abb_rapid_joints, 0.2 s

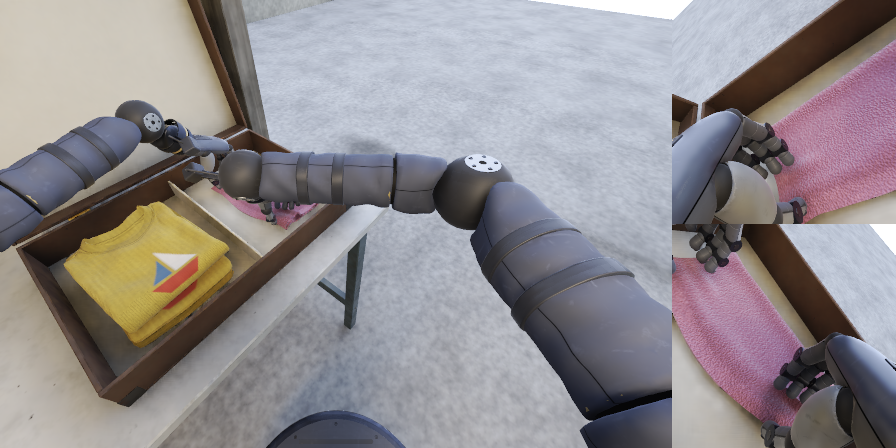R joints 84 -5 -92 78 46 -89 95, 561 131 34, 3 2 -100, 98 -17 3, 31, tips 15 24 124, 21 70 125, 4 69 125, -12 70 122, -28 72 109. L joints 77 47 -76 71 91 -55 -15, 674 271 35, -1 -4 -100, -82 57 -1, 31, tips 15 -24 124, 21 -70 125, 4 -70 125, -13 -70 121, -28 -71 109. Torso joints 557. Base. Head 0 49. Camera 129 0 485, 66 0 -75, 0 -100 0
T_ROB_R: MoveAbsJ [84.0,-5.4,-92.0,78.0,45.9,-89.1,95.2], vmax, fine, tool0;
T_ROB_R: g_MoveTo 30.8;
T_ROB_R: Set_thumb [15.3,23.9,124.2];
T_ROB_R: Set_index [21.1,69.9,125.4];
T_ROB_R: Set_middle [3.7,69.5,125.1];
T_ROB_R: Set_ring [-12.0,70.1,121.6];
T_ROB_R: Set_little [-28.0,71.6,109.4];
T_ROB_L: MoveAbsJ [76.6,46.7,-75.7,70.7,90.8,-54.6,-14.9], vmax, fine, tool0;
T_ROB_L: g_MoveTo 31.1;
T_ROB_L: Set_thumb [14.6,-23.5,124.4];
T_ROB_L: Set_index [21.2,-69.7,125.0];
T_ROB_L: Set_middle [4.1,-69.6,124.9];
T_ROB_L: Set_ring [-12.6,-69.9,121.2];
T_ROB_L: Set_little [-27.8,-71.3,109.2];
Set_torso [556.7];
Set_base [0.0,0.0,0.0];
Set_head [-0.1,48.7];

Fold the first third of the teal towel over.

T_ROB_R: MoveAbsJ [83.8,-5.9,-91.7,78.1,46.2,-89.4,95.8], vmax, fine, tool0;
T_ROB_R: g_MoveTo 30.1;
T_ROB_R: Set_thumb [15.3,23.6,124.0];
T_ROB_R: Set_index [20.9,70.0,125.2];
T_ROB_R: Set_middle [3.7,69.4,125.1];
T_ROB_R: Set_ring [-12.0,70.0,121.7];
T_ROB_R: Set_little [-28.0,71.7,109.3];
T_ROB_L: MoveAbsJ [76.5,48.0,-76.0,72.1,91.0,-54.5,-14.8], vmax, fine, tool0;
T_ROB_L: g_MoveTo 30.6;
T_ROB_L: Set_thumb [14.3,-23.6,123.9];
T_ROB_L: Set_index [21.2,-69.3,125.7];
T_ROB_L: Set_middle [4.1,-69.4,125.0];
T_ROB_L: Set_ring [-12.6,-70.0,121.2];
T_ROB_L: Set_little [-27.8,-71.4,109.2];
Set_torso [557.7];
